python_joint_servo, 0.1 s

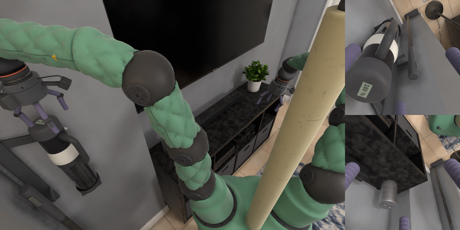R joints 7 32 9 83 -5 58 -132, 580 -217 445, -3 28 -96, -79 -59 -15, 102. L joints 79 -14 1 75 -2 98 55, 87 595 799, 3 0 -100, -71 -71 -2, 102. Torso joints 392. Camera -267 176 1116, 75 13 -64, 8 -99 -11
right.servo_j([0.120, 0.552, 0.154, 1.443, -0.084, 1.015, -2.302])
right.gripper.move(0.102)
left.servo_j([1.372, -0.246, 0.023, 1.308, -0.038, 1.707, 0.965])
left.gripper.move(0.102)
torso.move(0.392)

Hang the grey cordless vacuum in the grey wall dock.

right.servo_j([0.119, 0.554, 0.154, 1.442, -0.084, 1.015, -2.301])
left.servo_j([1.411, -0.339, 0.036, 1.402, -0.027, 1.700, 0.931])
